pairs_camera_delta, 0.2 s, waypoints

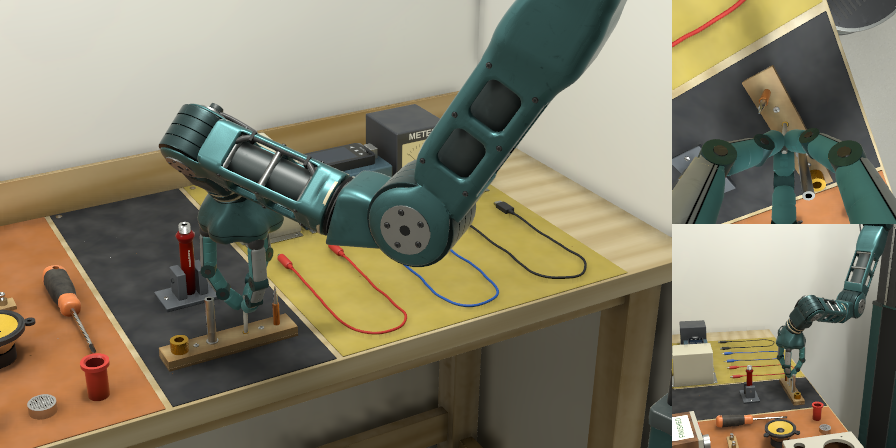R -111 89 1367, 1 89 45, -51 39 -77, 1, tips 0 -8 152, 8 4 153, -8 4 153. Base. Camera 749, -2 -90 -44

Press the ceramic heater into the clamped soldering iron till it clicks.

rotation rx=+0.0 ry=-0.1 rz=+0.1 grip=-1 thumb thumb_x=+0 thumb_y=+8 thumb_z=-4 index index_x=-12 index_y=-7 index_z=-8 middle middle_x=+12 middle_y=-7 middle_z=-8 | base forward=+0 left=+0 turn_left=+0.0
